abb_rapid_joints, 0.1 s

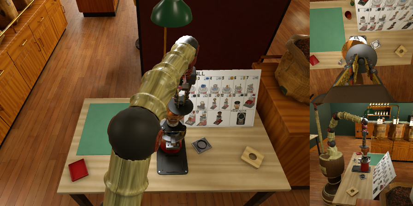R joints 79 7 17 78 -1 78 -22, 135 -563 398, -1 0 -100, -84 -54 1, 22. Torso joints 144. Base. Camera -104 21 1084, 36 -56 -75, -85 -53 -1
MoveAbsJ [79.3,7.1,16.7,78.5,-0.6,77.6,-21.5], vmax, fine, tool0;
g_MoveTo 22.0;
Set_torso [144.1];
Set_base [0.0,0.0,0.0];

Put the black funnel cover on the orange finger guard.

MoveAbsJ [77.1,7.8,16.7,77.9,0.0,77.2,-19.5], vmax, fine, tool0;
g_MoveTo 10.6;
Set_base [-0.1,0.0,0.0];
